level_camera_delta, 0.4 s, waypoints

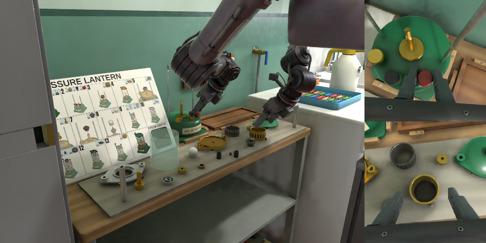R 298 354 1002, -37 81 45, 78 0 63, 72. L 56 336 1087, -50 81 30, 52 0 85, 26. Base. Camera 433, 0 33 94, 100 0 0

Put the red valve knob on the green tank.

R500500500 L500501500500500500510 B500500500
